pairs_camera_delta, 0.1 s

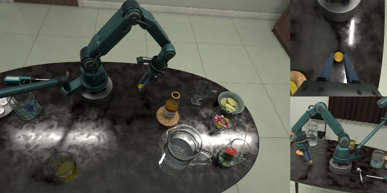R -16 -46 894, -44 53 72, -5 -82 57, 29. Camera 724, 9 -57 -81

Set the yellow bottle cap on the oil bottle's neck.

position x=+18 y=-19 z=-31 rotation rx=+3.0 ry=-2.1 rz=-6.2 grip=-28
